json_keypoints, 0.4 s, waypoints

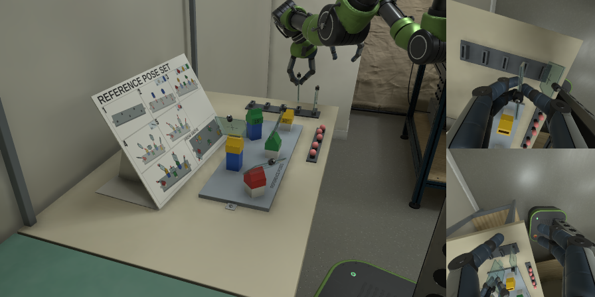R 397 -413 181, -4 10 -99, -99 -10 3, 54, tips 0 -36 145, 12 35 146, -12 35 146. L 478 -191 130, 6 -3 -100, -90 -42 -4, 0, tips 0 7 144, 12 -8 146, -12 -8 146. Base. Camera -49 1041 550, 51 -72 -47, -82 -57 0
{"right": {"points": [401.7, -424.7, 300.2, 433.3, -409.4, 179.7, 359.8, -417.0, 182.2], "thumb": [0.0, -36.2, 145.0], "index": [11.5, 34.8, 146.4], "middle": [-11.5, 34.8, 146.4]}, "left": {"points": [471.4, -188.1, 249.9, 469.1, -195.7, 129.7, 487.2, -187.2, 130.5], "thumb": [0.0, 7.1, 144.2], "index": [11.5, -8.3, 146.4], "middle": [-11.5, -8.2, 146.3]}, "base": [0.0, 0.0, 0.000]}

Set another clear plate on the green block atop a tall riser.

{"right": {"points": [401.7, -424.7, 300.1, 434.0, -409.4, 179.6, 359.8, -417.2, 181.9], "thumb": [0.0, -36.5, 145.1], "index": [11.5, 35.5, 146.4], "middle": [-11.5, 35.4, 146.5]}, "left": {"points": [479.5, -145.4, 287.7, 484.5, -135.5, 167.8, 495.6, -119.2, 171.3], "thumb": [0.0, -20.3, 126.6], "index": [11.5, 15.9, 133.2], "middle": [-11.5, 15.8, 133.3]}, "base": [0.0, 0.3, 0.000]}
